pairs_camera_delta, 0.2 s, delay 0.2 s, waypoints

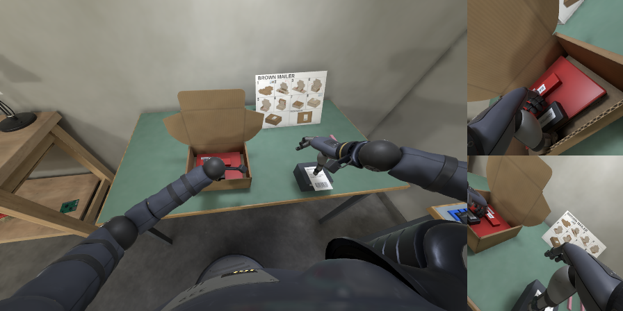R 272 14 572, -7 49 87, -35 -83 44, 94, tips 16 -8 124, 21 100 126, 4 102 125, -12 103 122, -28 102 104. L -82 89 716, -14 65 75, 7 76 -65, 54, tips 15 -13 124, 21 -84 125, 4 -80 125, -12 -81 122, -28 -83 110. Base. Head -13 51. Camera 1478, 0 -62 -78

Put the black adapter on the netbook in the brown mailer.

R: position x=+0 y=+0 z=+1 grip=+1 thumb thumb_x=-1 thumb_y=+0 thumb_z=+0 index index_x=+0 index_y=+1 index_z=+0 ring ring_x=+0 ring_y=+0 ring_z=+0 little little_x=-1 little_y=+0 little_z=+0 | L: position x=+0 y=-12 z=-16 rotation rx=-0.2 ry=-0.1 rz=+0.0 grip=-1 thumb thumb_x=+0 thumb_y=+0 thumb_z=+0 index index_x=+0 index_y=+1 index_z=+1 middle middle_x=+0 middle_y=+0 middle_z=+0 ring ring_x=+0 ring_y=+0 ring_z=+0 little little_x=+0 little_y=+0 little_z=+0 | base forward=+0 left=+0 turn_left=+0.0 | head pan=+0.6 tilt=-0.1
